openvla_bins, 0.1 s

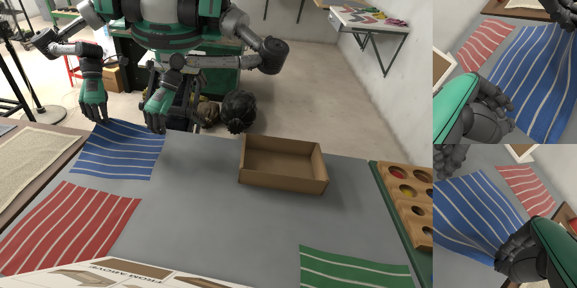R -383 -86 824, -6 75 66, 21 66 -73, 0, tips 15 38 125, 21 52 126, 3 48 126, -13 47 122, -28 49 109. L -200 -57 809, -5 76 65, 53 -53 66, 7, tips 14 -36 124, 22 -60 127, 3 -57 126, -13 -58 123, -29 -60 111. Base. Camera 1357, 5 -76 -65

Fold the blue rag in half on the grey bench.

128 128 128 128 128 128 0 128 128 128 128 128 128 128 128 128 128 128 128 128 128 128 127 128 130 128 128 128 165 128 130 128 127 126 128 129 126 127 128 125 128 128 127 128 128 128 128
